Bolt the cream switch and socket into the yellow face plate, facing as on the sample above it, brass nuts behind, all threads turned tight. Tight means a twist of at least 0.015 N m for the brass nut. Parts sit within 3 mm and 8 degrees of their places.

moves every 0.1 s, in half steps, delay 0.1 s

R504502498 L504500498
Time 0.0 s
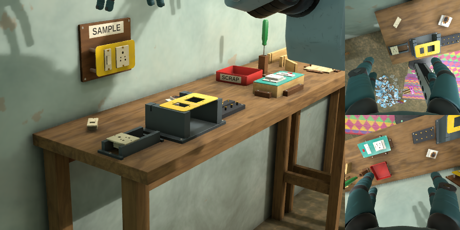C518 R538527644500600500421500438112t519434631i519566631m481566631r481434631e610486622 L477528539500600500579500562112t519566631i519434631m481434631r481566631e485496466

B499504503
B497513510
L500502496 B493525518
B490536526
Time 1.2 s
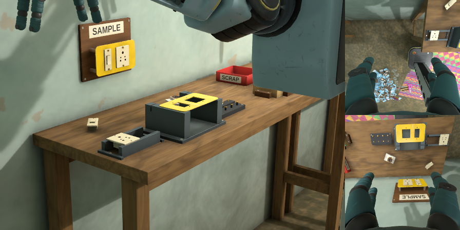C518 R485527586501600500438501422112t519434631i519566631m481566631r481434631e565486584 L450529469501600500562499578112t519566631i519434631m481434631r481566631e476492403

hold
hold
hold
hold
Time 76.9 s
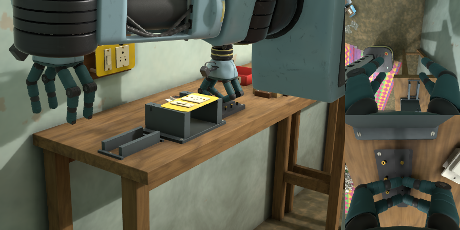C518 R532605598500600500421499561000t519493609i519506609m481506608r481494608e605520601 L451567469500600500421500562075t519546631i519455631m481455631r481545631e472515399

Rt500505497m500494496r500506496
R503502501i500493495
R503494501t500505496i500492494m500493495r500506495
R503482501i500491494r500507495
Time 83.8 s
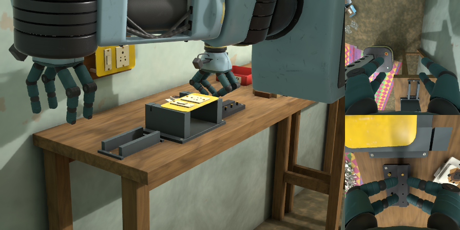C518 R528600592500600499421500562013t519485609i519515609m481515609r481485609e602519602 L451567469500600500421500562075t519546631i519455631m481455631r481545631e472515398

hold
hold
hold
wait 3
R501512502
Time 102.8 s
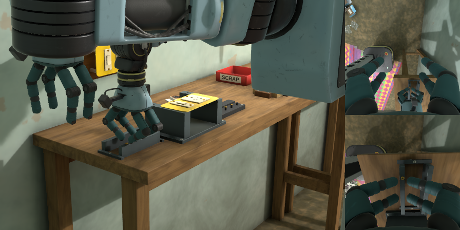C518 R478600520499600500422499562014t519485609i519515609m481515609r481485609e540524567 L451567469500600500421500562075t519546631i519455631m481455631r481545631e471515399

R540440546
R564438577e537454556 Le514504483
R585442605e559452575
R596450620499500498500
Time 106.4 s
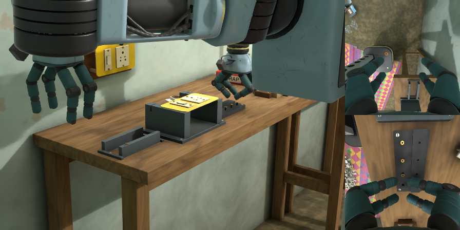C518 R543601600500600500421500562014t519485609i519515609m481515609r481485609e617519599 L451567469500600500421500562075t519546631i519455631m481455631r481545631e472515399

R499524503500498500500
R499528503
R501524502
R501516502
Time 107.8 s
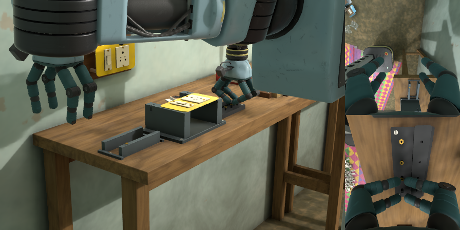C518 R543605600500600500421500561000t519492609i519508609m481508609r481492609e615520600 L451567469500600500421500562075t519546631i519455631m481455631r481545631e472515399

Rt500501499i500499499m500499499r500501499
Rt500502498i500496497m500497498r500503498
Rt500504497i500494496m500495496r500505496
Ri500493496m500494496r500506496
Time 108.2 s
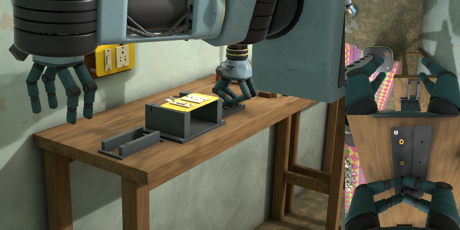C518 R543605600500600500421500561000t519494609i519507609m481507609r481493609e615520600 L451567469500600500421500562075t519546631i519455631m481455631r481545631e472515399

Rm500494496r500506496
Rt500505497i500493495
R503498501
R503490501
R502472499
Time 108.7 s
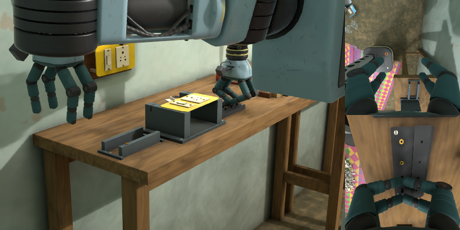C518 R543604600500600500421500561000t519494609i519507609m481506608r481494608e616520599 L451567469500600500421500562075t519546631i519455631m481455631r481545631e472515399

R499450498e493480503
R485430480e479474503
R463416451e458468509
R435420421e421466515
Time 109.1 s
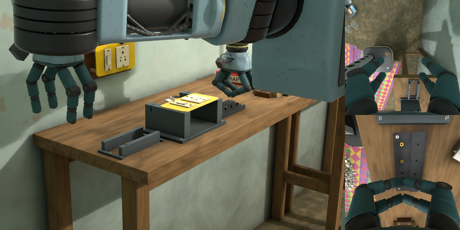C518 R541596598500600500421500561000t519494609i519507609m481506608r481494608e616517599 L451567469500600500421500562075t519546631i519455631m481455631r481545631e472514399

R411434401e380464515
R393458394
R383478392
R376492391
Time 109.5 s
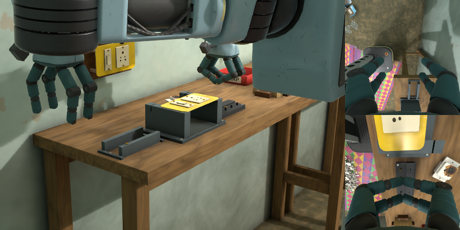C518 R524585581501600501421500561000t519494609i519507609m481506608r481494608e599513601 L451567469500600500421500562075t519546631i519455631m481455631r481545631e472514399

R371498390
R371502389e314492448
R369502389
R369504389
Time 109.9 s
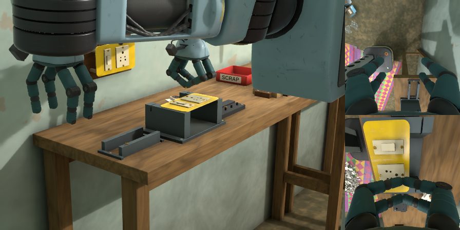C518 R503585564501600501421501561000t519494609i519507609m481506608r481494608e574512596 L451567469500600499421500562075t519546631i519455631m481455631r481545631e472514399

R371504389
R376516386
R386534384
R399554383
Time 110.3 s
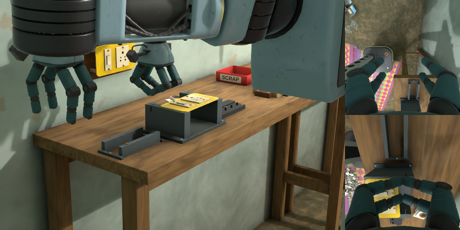C518 R482587546501600501421501561000t519494609i519507609m481506608r481494608e552515582 L451567469500600499421500562075t519546631i519455631m481455631r481545631e472514399

R410566384
R429566402
R454562430
R476550460
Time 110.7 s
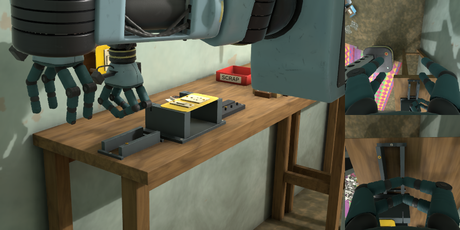C518 R470596531502600500421501561000t519494609i519507609m481506608r481494608e539523565 L451567469500600500421500562075t519546631i519455631m481455631r481545631e471514399

R493540484
R500530496499500503500
R503522501
R504516500
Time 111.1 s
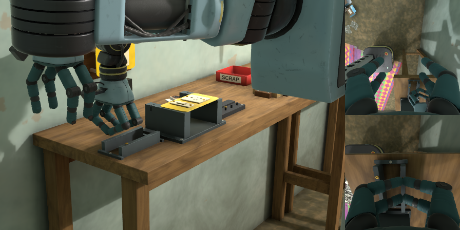C518 R467602527501600500421500561000t519494609i519507609m481506608r481494608e537526562 L451567469500600500421500562075t519546631i519455631m481455631r481545631e471514399

hold
hold
hold
hold
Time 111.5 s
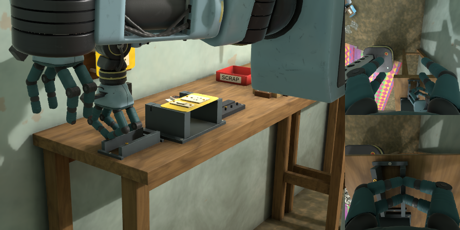C518 R467603527500600500421500561000t519494609i519507609m481506608r481494608e537527561 L451567469500600500421500562075t519546631i519455631m481455631r481545631e471514399

R507502506
hold
hold
hold
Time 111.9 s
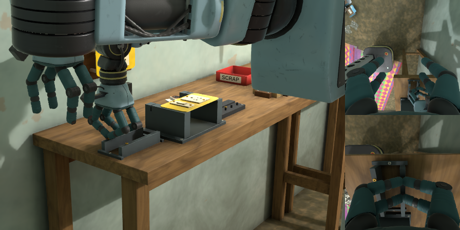C518 R467603527500600500421500561000t519494609i519507609m481506608r481494608e537527562 L451567469500600500421500562075t519546631i519455631m481455631r481545631e471514399

hold
hold
hold
R508502503
R510502502
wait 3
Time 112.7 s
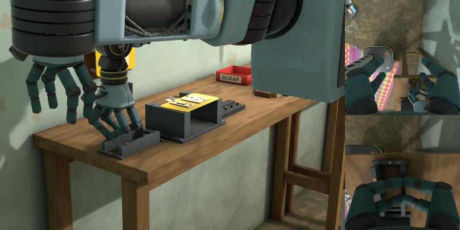C518 R468603527500600500421500561000t519494609i519507609m481506608r481494608e537527562 L451567469500600500421500562075t519546631i519455631m481455631r481545631e471514399

Rt500503497i500494496m500496497r500504497
Rt500501499i500498498m500499499r500501499
Rt500494500i500506500m500507501r500493501
Rt500491500i500508500m500509501r500491501
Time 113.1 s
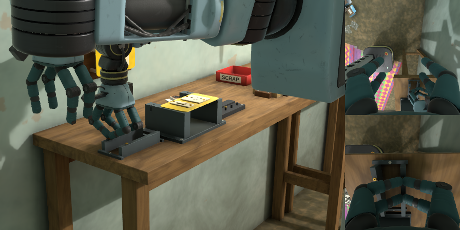C518 R468604527500600500421500561001t519492609i519509609m481509609r481492609e537527562 L451567469500600500421500562075t519546631i519455631m481455631r481545631e471514399

hold
hold
hold
hold
R505500502
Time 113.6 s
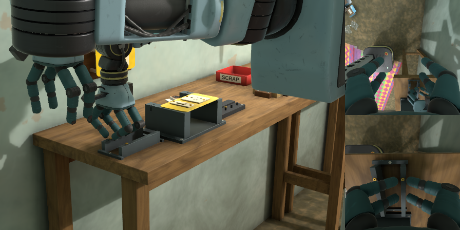C518 R468604527500600500421500561014t519485609i519515609m481515609r481485609e537527562 L451567469500600500421500562075t519546631i519455631m481455631r481545631e471514399

R505492502
R506480504
R511460510
R520444522
R546436554
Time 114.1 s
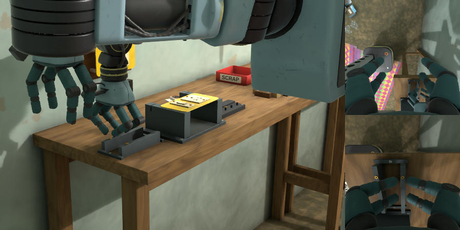C518 R468600528500600500421500561014t519485609i519515609m481515609r481485609e538524565 L451567469500600500421500562075t519546631i519455631m481455631r481545631e471514399

R573434586
R595440611e565450589
R608448623e579452590
R620464624
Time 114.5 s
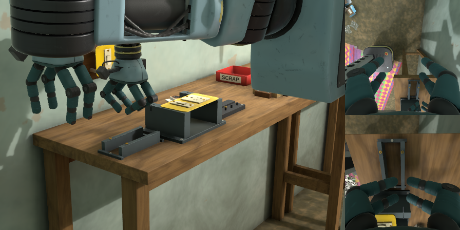C518 R479589541499600500421499561014t519485609i519515609m481515609r481485609e551516582 L451567469500600500421500562075t519546631i519455631m481455631r481545631e471514399

R629478620
R636490615
R638496612
R642500610
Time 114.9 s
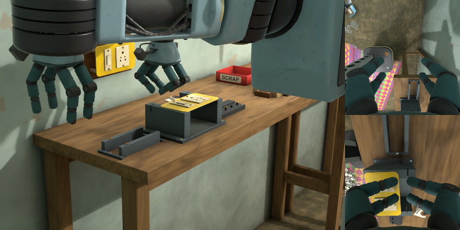C518 R498585560499600500421499561014t519485609i519515609m481515609r481485609e573513596 L451567469500600500421500562075t519546631i519455631m481455631r481545631e472514398

R642502610
R642504610e632494523
R639512609
R625542600
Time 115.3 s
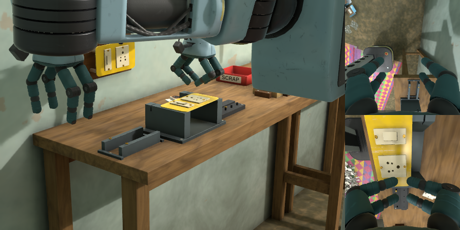C518 R520585577499600500421499561014t519485609i519515609m481515609r481485609e599513601 L451567469500600500421500562075t519546631i519455631m481455631r481545631e472514398

R607574591
R579590570
R553586551
R529560531502500499500
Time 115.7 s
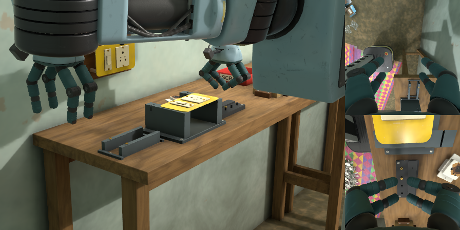C518 R536595591500600499421500561014t519485609i519515609m481515609r481485609e612518600 L451567469500600500421500562075t519546631i519455631m481455631r481545631e472515399

hold
hold
hold
hold
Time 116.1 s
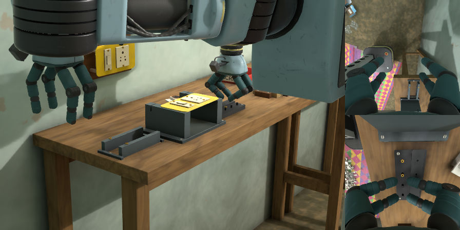C518 R539601594500600500421500561014t519485609i519515609m481515609r481485609e612519600 L451567469500600500421500562075t519546631i519455631m481455631r481545631e472515398

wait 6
R501502502
hold
hold
hold
R503514501
R503524501
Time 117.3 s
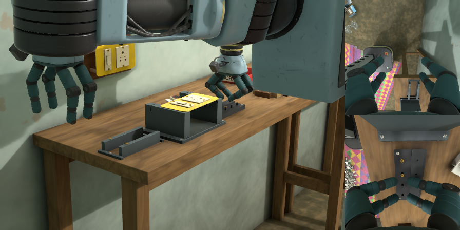C518 R538601594500600500421500561014t519485609i519515609m481515609r481485609e612519600 L451567469500600500421500562075t519546631i519455631m481455631r481545631e472515399

R501528502
R501526502
hold
R503510501
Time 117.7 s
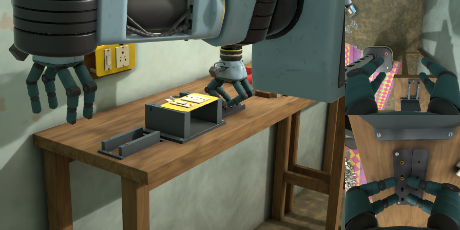C518 R538605594500600500421500561014t519485609i519515609m481515609r481485609e611520601 L451567469500600500421500562075t519546631i519455631m481455631r481545631e472515399

hold
hold
hold
Rt500505500i500495500m500495500r500505500
hold
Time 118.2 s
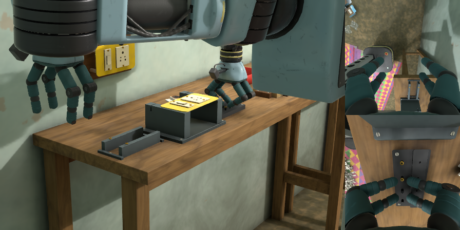C518 R538605594500600500421500561013t519486609i519514609m481515609r481486609e611520601 L451567469500600500421500562075t519546631i519455631m481455631r481545631e472515399

Rt500505500i500495500m500495500r500505500
Rt500505500i500495500m500495500r500505500
Rt500505500i500495500m500495500r500505500
Rt500505500i500495500m500495500r500505500
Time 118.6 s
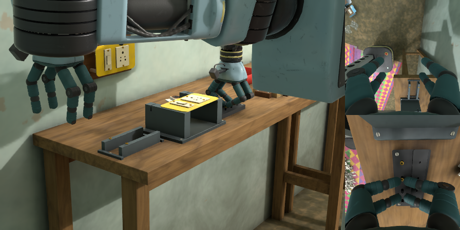C518 R538605594500600500421500561000t519492609i519508609m481508609r481492609e611520601 L451567469500600500421500562075t519546631i519455631m481455631r481545631e472515399

Rt500501500i500498499m500498499r500502499
Rt500502498i500496497m500496497r500504497
Rt500504497i500494496m500494496r500506496
Ri500494496m500494496r500506496
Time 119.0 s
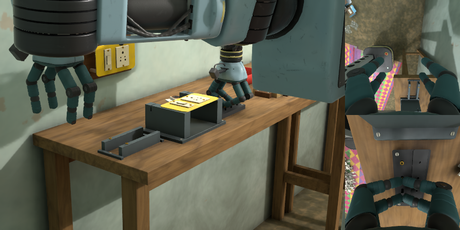C518 R538605594500600500421500561000t519494609i519507609m481506609r481494609e611520601 L451567469500600500421500562075t519546631i519455631m481455631r481545631e472515399

Ri500493495m500494496r500506496
Rt500505497
R503498501m500494496
R503490501
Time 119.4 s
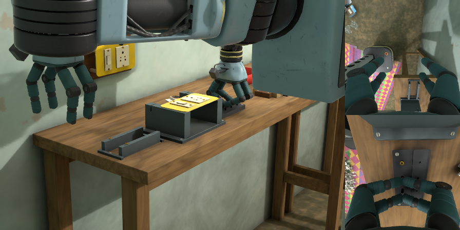C518 R538605594500600500421500561000t519494609i519507610m481506609r481494609e611520601 L451567469500600500421500562075t519546631i519455631m481455631r481545631e472515399

R503474501
R502454499t500504497
R490430487e481470502
R474408466
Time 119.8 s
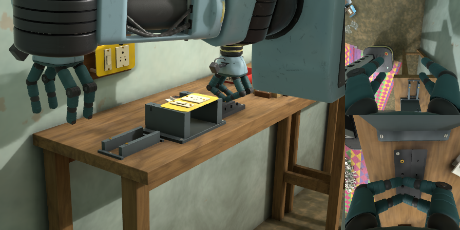C518 R538598593500600500421500561000t519494609i519507610m481506609r481494609e613518600 L451567469500600500421500562075t519546631i519455631m481455631r481545631e472515399

R451410438
R428432411
R412460392
R402482381
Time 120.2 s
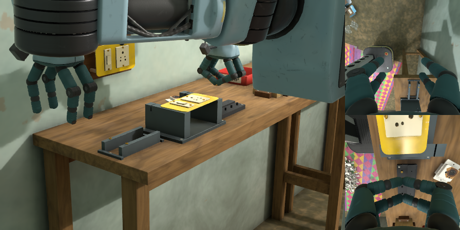C518 R525585579500600501421500561000t519494609i519507610m481506609r481494609e603514601 L451567469500600500421500562075t519546631i519455631m481455631r481545631e472515399

R400494376e325480478
R398500372
R398502372
R397502370
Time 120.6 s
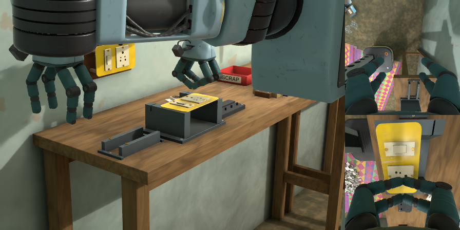C518 R508585559501600501421500561000t519494609i519507610m481506609r481494609e579512598 L451567469500600499421500562075t519546631i519455631m481455631r481545631e472515399

R398508372
R399518374
R409540382
R423566398
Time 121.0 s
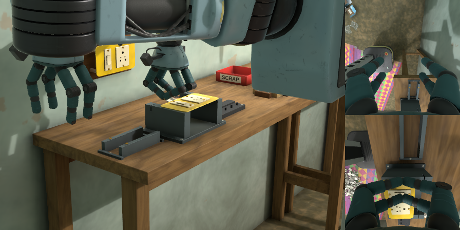C518 R492588539501600501421501561000t519494609i519507610m481506609r481494609e557514587 L451567469500600500421500562075t519546631i519455631m481455631r481545631e471514399

R443578425
R466574452
R482558475
R493542490
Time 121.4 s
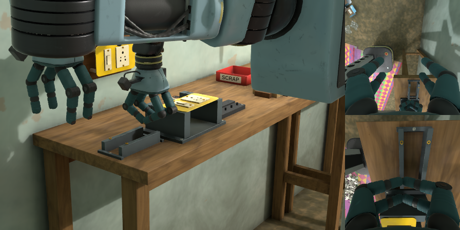C518 R486598531501600500421500561000t519494609i519507610m481506609r481494609e547521578 L451567469500600500421500562075t519546631i519455631m481455631r481545631e471514399

R499528498
R503520501
R503516501
hold
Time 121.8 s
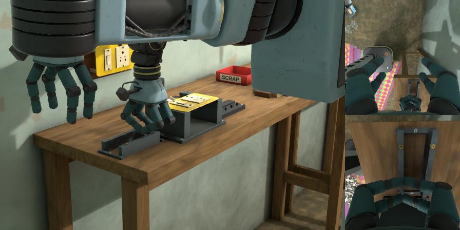C518 R486602530500600500421500561000t519494609i519507610m481506609r481494609e547523577 L451567469500600500421500562075t519546631i519455631m481455631r481545631e471514399

hold
hold
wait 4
R506500504
hold
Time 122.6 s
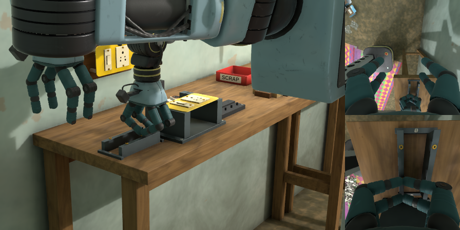C518 R486603530500600500421500561000t519494609i519507610m481506609r481494609e547523577 L451567469500600500421500562075t519546631i519455631m481455631r481545631e471514399

hold
R505502502
Re476496471
hold
